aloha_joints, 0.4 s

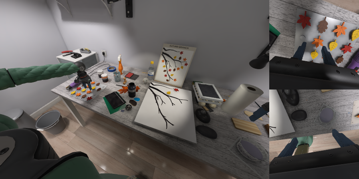R joints 126 83 -119 133 98 -93 49, 523 -422 1041, 0 0 -100, 0 -100 0, 110. L joints 80 88 -93 105 86 -77 -164, 605 669 840, 0 0 -100, 3 100 0, 50. Torso joints 628. Base. Head 21 41. Camera 137 31 1396, 71 27 -66, 35 -93 0
[1.388, 1.534, -1.621, 1.837, 1.498, -1.344, -2.857, 0.45, 2.206, 1.444, -2.069, 2.315, 1.711, -1.616, 0.858, 1.00, 0.628, 0.000, 0.000, 0.000, 0.363, 0.710]

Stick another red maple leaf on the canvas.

[1.368, 1.550, -1.625, 1.815, 1.503, -1.317, -2.887, 0.45, 2.206, 1.443, -2.069, 2.315, 1.711, -1.616, 0.858, 1.00, 0.628, 0.000, 0.000, 0.000, 0.362, 0.710]
